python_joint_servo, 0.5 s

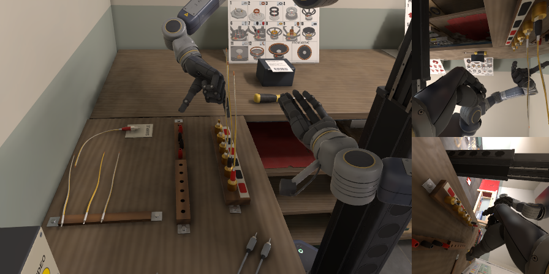R joints 60 90 -121 95 -25 67 2, 353 -130 116, 24 75 -62, -95 31 0, 72, tips 15 -12 123, 15 105 124, 6 44 74, -10 40 66, -21 39 59. L joints -42 -46 20 127 106 -65 119, 202 -13 196, 34 -82 46, 48 57 66, 0, tips 15 -41 123, 22 -51 126, 4 -50 125, -12 -51 122, -27 -53 109. Torso joints 628. Base. Camera 466 542 493, -14 -82 -56, -99 15 3
right.servo_j([1.049, 1.570, -2.108, 1.663, -0.438, 1.175, 0.028])
right.gripper.move(0.072)
right.move_thumb(0.015, -0.012, 0.123)
right.move_index(0.015, 0.105, 0.124)
right.move_middle(0.006, 0.044, 0.074)
right.move_ring(-0.010, 0.040, 0.066)
right.move_little(-0.021, 0.039, 0.059)
left.servo_j([-0.728, -0.799, 0.346, 2.214, 1.842, -1.140, 2.078])
left.gripper.move(0.000)
left.move_thumb(0.015, -0.041, 0.123)
left.move_index(0.022, -0.051, 0.126)
left.move_middle(0.004, -0.050, 0.125)
left.move_ring(-0.012, -0.051, 0.122)
left.move_little(-0.027, -0.053, 0.109)
torso.move(0.628)
base.move(0.000, 0.000, 0.000)

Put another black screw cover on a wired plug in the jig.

right.servo_j([1.015, 1.550, -2.110, 1.589, -0.446, 1.238, -0.004])
right.gripper.move(0.047)
right.move_thumb(0.015, 0.004, 0.125)
right.move_index(0.015, 0.087, 0.126)
left.servo_j([-0.729, -0.798, 0.347, 2.214, 1.842, -1.140, 2.079])
left.move_thumb(0.015, -0.044, 0.123)
left.move_index(0.021, -0.048, 0.125)
left.move_middle(0.005, -0.049, 0.124)
